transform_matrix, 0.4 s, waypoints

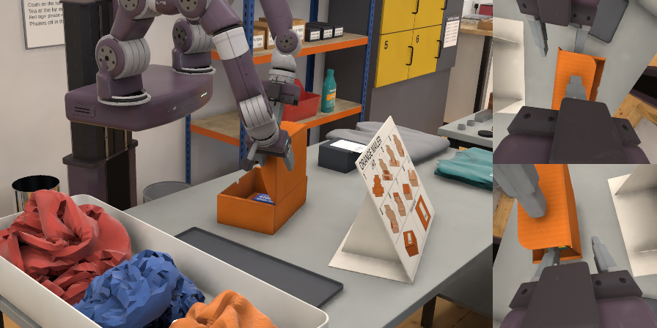R 438 -102 196, 1 67 -74, 100 -1 0, 62. L 402 -43 253, -2 -34 -94, -100 5 1, 0. Base. Camera 929 -1506 731, -35 87 -34, 92 39 3
right matrix: 0.003 1.000 0.008 0.438 0.738 -0.007 0.674 -0.102 0.674 0.004 -0.738 0.196; gripper: 0.062
left matrix: -0.041 -0.999 -0.023 0.402 -0.941 0.046 -0.336 -0.043 0.336 0.008 -0.942 0.253; gripper: 0.000
base: 0.000 0.000 0.000

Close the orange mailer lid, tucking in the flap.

right matrix: 0.027 1.000 0.016 0.480 0.864 -0.031 0.503 -0.150 0.504 0.000 -0.864 0.206
left matrix: -0.041 -0.999 -0.022 0.380 -0.941 0.046 -0.335 -0.042 0.336 0.007 -0.942 0.248
